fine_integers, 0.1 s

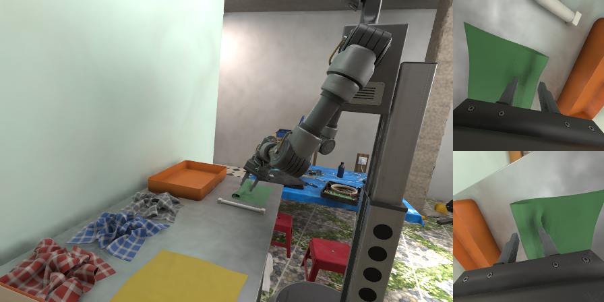R 444 -104 50, 39 3 -92, -92 -5 -39, 41. L 434 24 50, 39 2 -92, 92 6 39, 41. Base. Camera 143 1082 452, 35 -91 -21, -92 -38 8
44396,-10366,5020,-20521,19327,-3952,4097,43401,2365,5037,19423,20669,4103,4070,0,0,0

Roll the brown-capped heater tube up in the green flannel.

44372,-10358,5013,-20660,19321,-3794,4097,43642,2444,5110,19397,20812,4104,4070,1,0,3
